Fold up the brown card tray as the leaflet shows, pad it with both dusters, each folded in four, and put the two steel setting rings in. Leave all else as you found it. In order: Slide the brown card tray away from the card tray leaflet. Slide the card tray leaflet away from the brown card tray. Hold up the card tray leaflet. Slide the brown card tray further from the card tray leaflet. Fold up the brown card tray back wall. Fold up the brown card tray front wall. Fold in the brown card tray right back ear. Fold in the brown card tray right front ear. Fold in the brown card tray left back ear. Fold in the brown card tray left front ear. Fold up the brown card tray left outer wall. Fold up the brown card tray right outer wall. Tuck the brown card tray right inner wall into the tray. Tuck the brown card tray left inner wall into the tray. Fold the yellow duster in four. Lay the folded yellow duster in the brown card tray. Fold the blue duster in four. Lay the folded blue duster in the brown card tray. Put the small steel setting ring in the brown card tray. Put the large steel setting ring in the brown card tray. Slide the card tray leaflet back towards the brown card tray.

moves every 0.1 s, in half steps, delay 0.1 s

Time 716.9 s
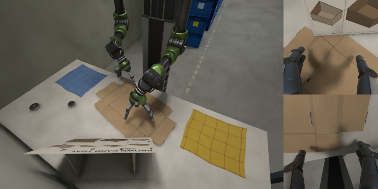C549 R470661421502600500421502561126t500424646i512574647m488574647e462603518 L493658338501588452401508513127t500576646i512426646m488426647e554606437

hold
hold
hold
hold
hold
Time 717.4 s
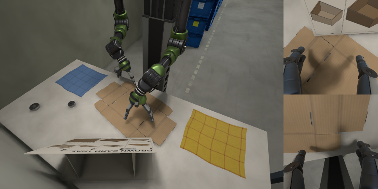C549 R470661421502600500421502561126t500424646i512574647m488574647e462603518 L493658338501588452401508513127t500576646i512426646m488426647e554606437

hold
hold
hold
hold
hold
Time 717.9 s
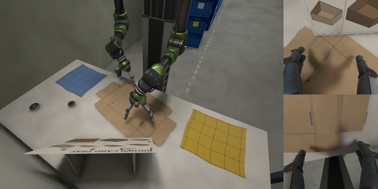C549 R470661421502600500421502561126t500424646i512574647m488574647e462603518 L493658338501588452401508513127t500576646i512426646m488426647e554606437

hold
hold
hold
hold
hold
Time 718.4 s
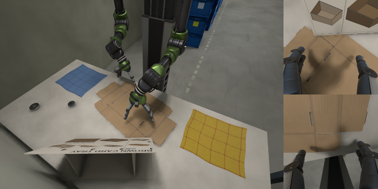C549 R470661421502600500421502561126t500424646i512574647m488574647e462603518 L493658338501588452401508513127t500576646i512426646m488426647e554606437

hold
hold
hold
hold
hold
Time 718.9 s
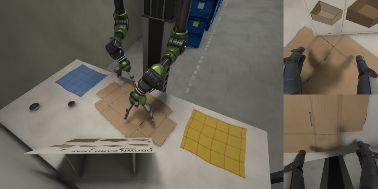C549 R470661421502600500421502561126t500424646i512574647m488574647e462603518 L493658338501588452401508513127t500576646i512426646m488426647e554606437

hold
hold
hold
hold
hold
